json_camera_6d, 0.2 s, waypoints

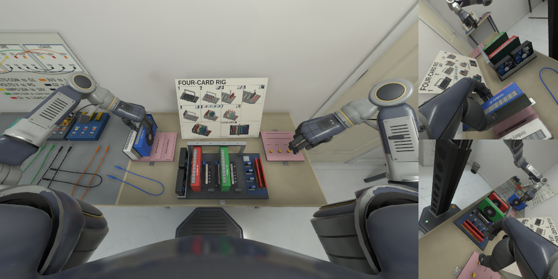R 332 32 501, 0 53 85, -98 15 -10, 38, tips 15 20 124, 24 73 126, 7 73 126, -10 40 66, -21 39 60. L -285 -41 598, 0 54 84, -100 0 0, 28, tips 15 -24 124, 24 -67 125, 7 -67 125, -10 -40 58, -21 -40 53. Base. Head 0 57. Camera 645, 0 -54 -84
{"right": {"position": [0.332, 0.032, 0.501], "rotation": [0.177, 0.833, -0.524, -0.984, 0.149, -0.096], "gripper": 0.038, "thumb": [0.015, 0.020, 0.124], "index": [0.024, 0.073, 0.126], "middle": [0.007, 0.073, 0.126], "ring": [-0.010, 0.040, 0.066], "little": [-0.021, 0.039, 0.060]}, "left": {"position": [-0.285, -0.041, 0.598], "rotation": [0.003, 0.844, -0.537, -1.000, 0.002, -0.002], "gripper": 0.028, "thumb": [0.015, -0.024, 0.124], "index": [0.024, -0.067, 0.125], "middle": [0.007, -0.067, 0.125], "ring": [-0.010, -0.040, 0.058], "little": [-0.021, -0.040, 0.053]}, "base": [0.000, 0.000, 0.000], "head": [-0.001, 0.999]}

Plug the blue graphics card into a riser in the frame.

{"right": {"position": [0.333, 0.032, 0.501], "rotation": [0.177, 0.833, -0.524, -0.984, 0.148, -0.096], "gripper": 0.038, "thumb": [0.015, 0.020, 0.124], "index": [0.024, 0.073, 0.125], "middle": [0.007, 0.073, 0.126], "ring": [-0.010, 0.040, 0.065], "little": [-0.022, 0.039, 0.059]}, "left": {"position": [-0.244, -0.043, 0.570], "rotation": [0.003, 0.843, -0.538, -1.000, 0.003, -0.001], "gripper": 0.014, "thumb": [0.019, -0.065, 0.107], "index": [0.021, -0.047, 0.117], "middle": [0.005, -0.046, 0.115], "ring": [-0.010, -0.041, 0.057], "little": [-0.021, -0.041, 0.051]}, "base": [0.000, 0.000, 0.000], "head": [-0.003, 0.998]}
